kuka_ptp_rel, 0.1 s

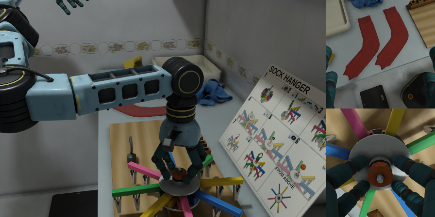R joints 123 113 -120 97 -102 93 41, 301 -590 923, 0 0 -100, -60 80 0, 28, tips 18 -22 131, 19 22 131, -19 22 131, -19 -22 131. L joints 63 69 -17 138 -82 91 -69, 386 182 1204, 55 -41 -73, -67 -73 -9, 112, tips 19 66 131, 19 -66 131, -19 -66 131, -19 66 131. Torso joints 705. Base. Camera -55 -1053 1339, 51 75 -41, 83 -56 0

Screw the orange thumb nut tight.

R: PTP_REL {A1 -0.48, A2 0.02, A3 0.35, A4 0.10, A5 0.13, A6 -0.28, A7 -12.18}
R: GRIP(28.5)
L: PTP_REL {A1 0.10, A2 -0.07, A3 -0.05, A4 -0.04, A5 0.00, A6 0.07, A7 0.02}
